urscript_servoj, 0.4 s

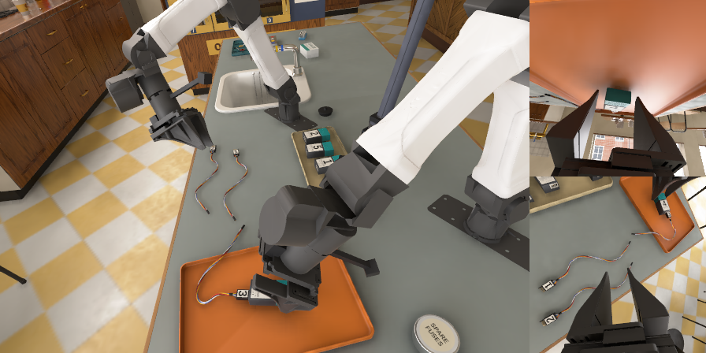R joints -1 23 89 71 52 44, 394 -176 959, -3 62 -78, 72 55 42, 31. L joints 15 12 120 13 77 -20, 440 172 850, 47 -37 -80, 63 77 2, 60. Camera 579 402 1341, -37 -66 -65, -81 57 -12
servoj([-0.0161, 0.3963, 1.5456, 1.2449, 0.8995, 0.7660]) # right
rq_move(150) # right
servoj([0.2653, 0.2076, 2.0962, 0.2346, 1.3400, -0.3539]) # left
rq_move(49) # left

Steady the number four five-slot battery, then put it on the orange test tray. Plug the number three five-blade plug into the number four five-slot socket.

servoj([0.2653, 0.1524, 2.0694, 0.3358, 1.3401, -0.3565]) # left
